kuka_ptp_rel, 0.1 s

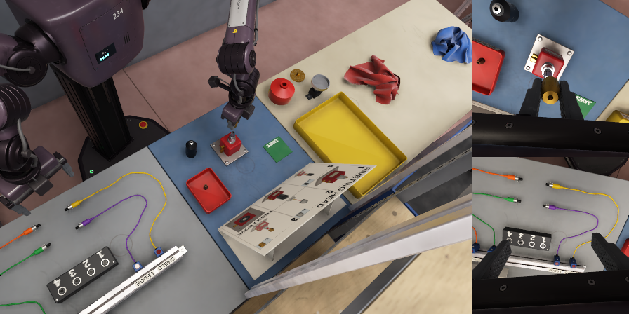R joints 17 138 -5 124 -73 46 122, 329 -395 299, 0 0 -100, 0 100 0, 110. L joints 119 23 -117 94 -74 26 163, 505 105 175, -1 0 -100, -8 100 0, 23. Torso joints 748. Base. Camera 745 -398 1061, -16 41 -90, 79 60 13

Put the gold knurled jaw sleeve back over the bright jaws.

L: PTP_REL {A1 -0.80, A2 -0.15, A3 -0.11, A4 -0.39, A5 0.45, A6 -0.65, A7 0.85}
L: GRIP(0.0)
